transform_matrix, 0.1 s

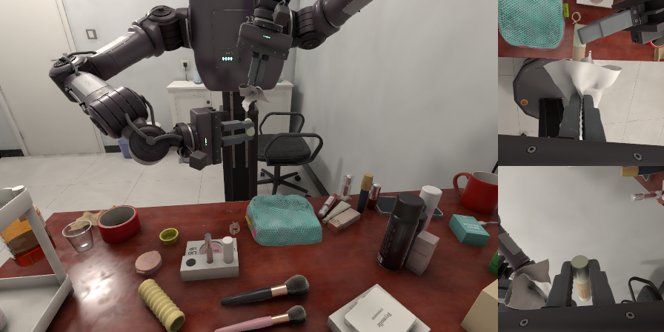R 433 -8 250, -41 91 -3, 0 -4 -100, 18. L 360 12 333, 0 -25 -97, 0 -97 25, 3. Base. Camera 960 -52 428, -89 8 -45, 9 100 -1
right matrix: 0.910 -0.002 -0.414 0.433 0.414 -0.035 0.910 -0.008 -0.016 -0.999 -0.031 0.250; gripper: 0.018
left matrix: 1.000 -0.004 -0.003 0.360 -0.005 -0.969 -0.248 0.012 -0.002 0.248 -0.969 0.333; gripper: 0.003
base: 0.000 0.000 0.000

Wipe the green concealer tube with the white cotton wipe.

right matrix: 0.907 -0.002 -0.422 0.433 0.422 -0.035 0.906 -0.007 -0.017 -0.999 -0.030 0.251; gripper: 0.000
left matrix: 1.000 -0.005 0.001 0.361 -0.005 -0.971 -0.241 0.011 0.002 0.241 -0.971 0.317; gripper: 0.006
